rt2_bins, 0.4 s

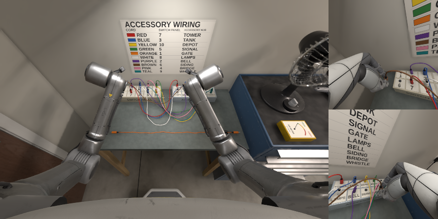R 659 -200 174, 21 9 -97, 80 -59 12, 0, tips 17 39 135, 17 61 136, 7 49 68, -12 47 60. L 663 273 174, 19 -10 -98, -80 -60 -10, 0, tips 17 -39 134, 21 -61 137, 7 -49 68, -11 -46 60. Base. Head 0 54. Camera 128 0 703, 58 0 -81, 0 -100 0

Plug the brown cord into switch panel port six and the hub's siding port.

0 169 136 102 176 113 106 254 128 128 128 128 128 128 128 128 128 128 128 128 166 121 100 79 110 149 255 130 127 129 128 128 128 128 128 128 128 128 128 128 128 128 128 128
